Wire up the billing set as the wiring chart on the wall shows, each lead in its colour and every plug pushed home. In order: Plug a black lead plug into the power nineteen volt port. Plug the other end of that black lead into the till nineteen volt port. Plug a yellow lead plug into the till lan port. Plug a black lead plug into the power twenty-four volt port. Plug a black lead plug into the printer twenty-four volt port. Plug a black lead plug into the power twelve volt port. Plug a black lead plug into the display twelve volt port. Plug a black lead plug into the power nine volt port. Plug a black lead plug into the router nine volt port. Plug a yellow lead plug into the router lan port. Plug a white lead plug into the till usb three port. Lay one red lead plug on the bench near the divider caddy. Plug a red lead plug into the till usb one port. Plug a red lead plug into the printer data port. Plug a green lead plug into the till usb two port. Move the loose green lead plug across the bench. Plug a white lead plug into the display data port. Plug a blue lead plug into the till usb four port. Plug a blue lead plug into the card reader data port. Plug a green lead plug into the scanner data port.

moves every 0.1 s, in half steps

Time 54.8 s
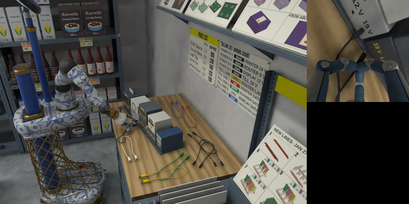C527 R461726597562573529570466437001t500491633i505503631m494508634e377612581

R510500502499518502500i490494491m512489488
R511500505499520502500
R511502505500520504500i489494491
R513500506500520504500
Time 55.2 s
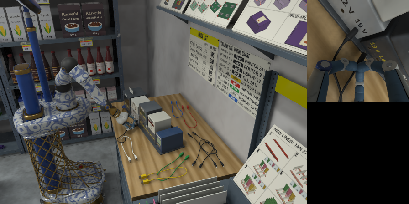C527 R464727598563575519560468427001t500491633i505503631m494508634e379611584

R513500506498520504500
R512498503497514501500
R510498502t500512491i488493489m514488486
R507500503t500511492i489494491m512488488
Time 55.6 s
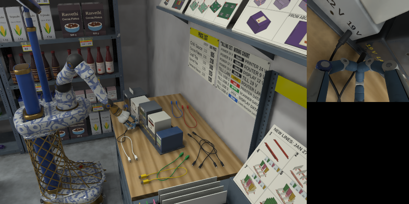C527 R466727598564576513554468422001t500491633i505503631m494508634e385608592

R508500506
R510498507t500512491i488493489m514488486
R515500507t500513491i486492488m515487485
Rt500514489i485491486m517486483
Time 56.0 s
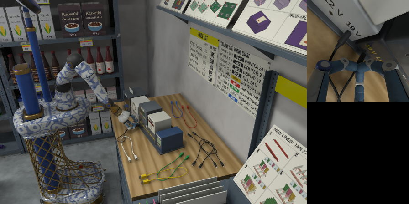C527 R466727599564576513554468422001t500491633i505503631m493508634e386608593

hold
hold
hold
R500498504503502495500
R490496502502506490500
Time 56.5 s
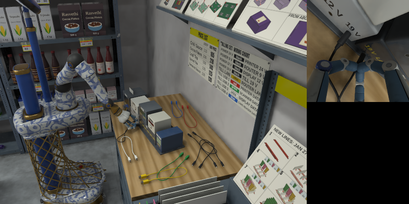C527 R466726599565575513553467422001t500492633i505503631m494509634e386608593

R493498501502506492500
R502498501t500511493i489493491m512488487
R507500503m512488488
R508500506
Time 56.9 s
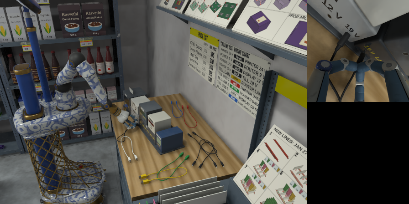C527 R466726599568573511549466420001t500492633i505503631m494509634e388607595

R510498507
R511498505t500512492i488493490m514487486
R509500504t500513490i486492488m515486484
Rt500514489i485491486m517485482
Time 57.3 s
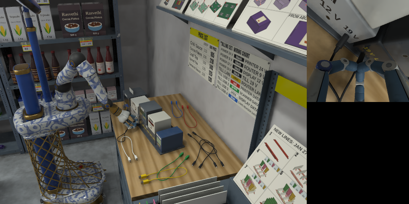C527 R467726600568573511549466420001t500492633i505503631m494509634e388607596

R507500503
hold
hold
R511500505
R515500507
